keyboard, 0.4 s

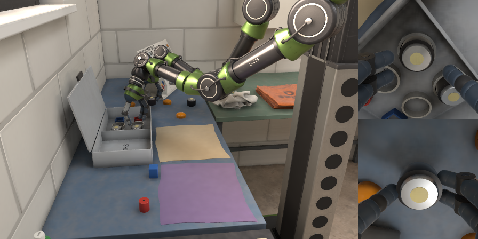R -149 536 1471, 0 100 0, 91 0 41, 40, tips 0 -29 145, 12 28 147, -12 28 146. L -188 516 1167, 0 100 0, -65 0 -76, 52, tips 0 35 146, 12 -34 146, -12 -34 146. Base. Camera 594, 0 41 91, 100 1 0

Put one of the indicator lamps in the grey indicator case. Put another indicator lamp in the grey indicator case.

R> a2 r45 s3 q1 x15 L> d27 r18 s56
